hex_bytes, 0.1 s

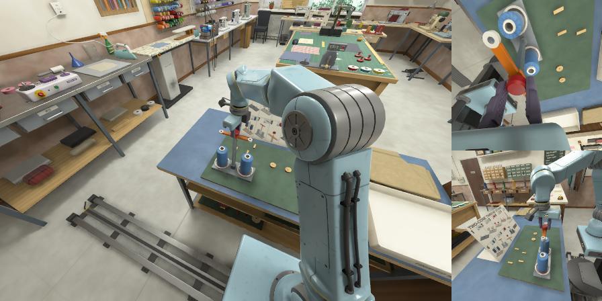R 48 401 480, 0 100 0, 56 0 83, 29. Base. Head 23 48. Camera 675, 0 74 67, 100 0 0

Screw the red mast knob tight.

8008008007FE7FF840FFF800800800800800
